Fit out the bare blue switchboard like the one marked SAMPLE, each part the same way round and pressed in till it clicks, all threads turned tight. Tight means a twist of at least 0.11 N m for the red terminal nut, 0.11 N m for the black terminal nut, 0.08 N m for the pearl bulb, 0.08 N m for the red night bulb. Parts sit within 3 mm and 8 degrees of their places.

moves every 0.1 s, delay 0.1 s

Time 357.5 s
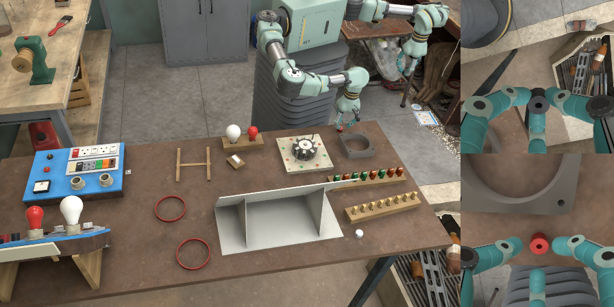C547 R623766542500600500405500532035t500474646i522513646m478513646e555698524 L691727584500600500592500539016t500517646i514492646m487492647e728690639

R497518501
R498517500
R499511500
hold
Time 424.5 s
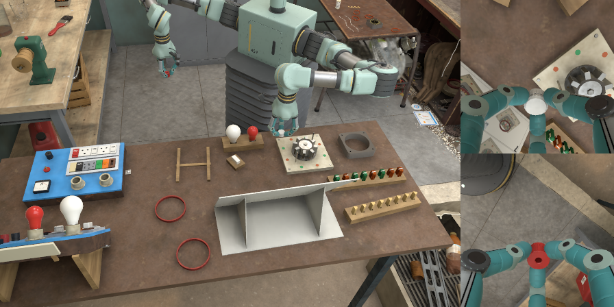C547 R430727574500600499404500471017t500485646i514509646m486509646e407668641 L548727489500600500498500600019t500516646i516491646m484491646e617668490

Rt501509496 B532460570
Rt501509496 Lm512506494 B530462566
Rt501509496i487492493 B526467558
Rt501509496 B520474545
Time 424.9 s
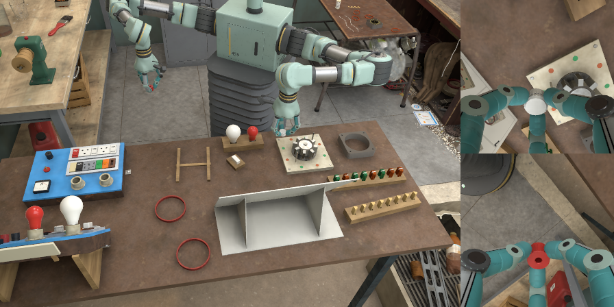C547 R418727551501600500412500453017t500485646i514509646m486509646e384667612 L550727490500600500479500598019t500516646i516491646m484491646e620668504

Rt501509496 B513484529
Rt501509496 B506493512
Rt501509496 B503494501
Rt501509496 B505486499
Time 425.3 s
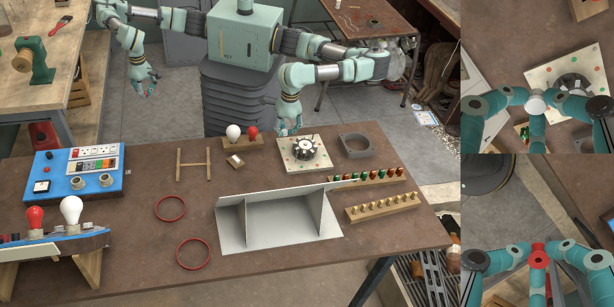C547 R417727544500600500414500449017t500485646i514509646m486509646e378667604 L551727490500600500474500597019t500516646i516491646m484491646e619668508

Rt501509496 B510476500
Rt501509496 B514467500
Rt501509496 B518458499
Rt501509496 B522451500
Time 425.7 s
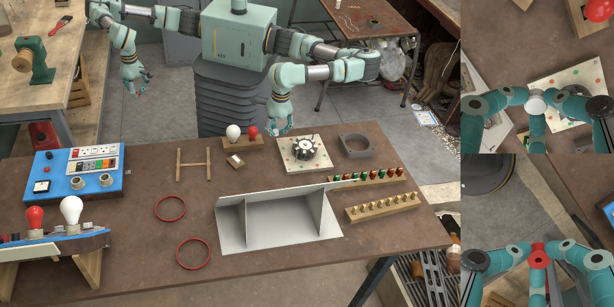C547 R402727544500600500414500449017t500485646i514509646m486509646e364668604 L536727490500600500474500597019t500516646i516491646m484491646e604668507

Rt501509496 B525445500
Rt501509496 B526441500
Rt501509496 B527438500
Rt501509496 B527437500
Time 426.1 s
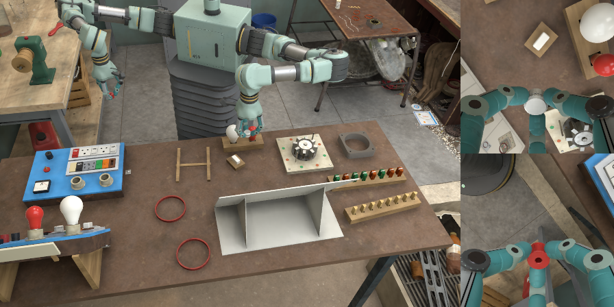C547 R376727543500600500414500449017t500485646i514509646m486509646e337668602 L510727489500600500474500597019t500516646i516491646m484491646e578668506

Rt501509496 B528437500
Rt501509496 B527438500
Rt501509496 B526441500
Rt501509496 B524446500
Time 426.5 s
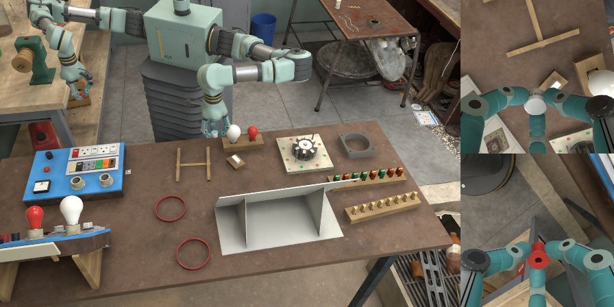C547 R346727542501600500414500449017t500485646i514509646m486509646e308668601 L481727488500600500474500597019t500516646i516491646m484491646e549668505

Rt501509496 B522452500
Rt501509496 B518459500
Rt501509496 B514467500
Rt501509496 B510476500
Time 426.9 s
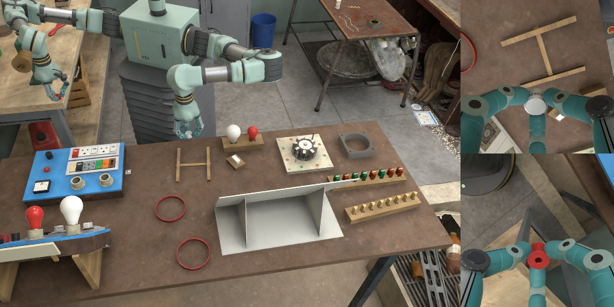C547 R327727541501600500414500449017t500485646i514509646m486509646e289667600 L461727487501600500474500597019t500516646i516491646m484491646e530668505

Rt501509496 B506485500
Rt501509496
Rt501509496
Rt501509496
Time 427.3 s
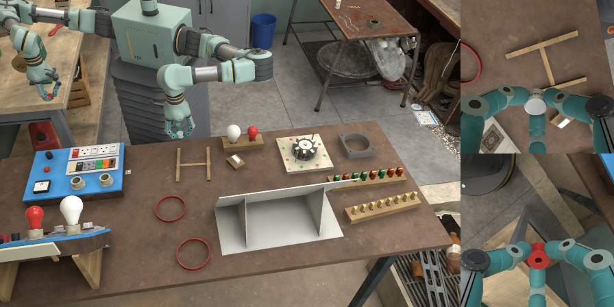C547 R323727541501600499414500449017t500485646i514509646m486509646e285667600 L457727487500600500474500597019t500516646i516491646m484491646e526668505

Rt501509496
Rt501509496
Rt501509496
Rt501509496
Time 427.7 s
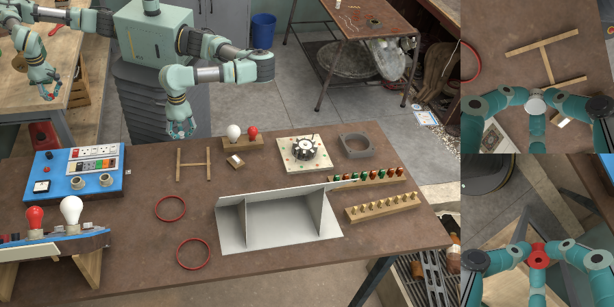C547 R323727541501600500414500449017t500485646i514509646m486509646e285668600 L457727487500600500474500597019t500516646i516491646m484491646e526668504

Rt501509496
Rt501509496
Rt501509496
Rt501509496
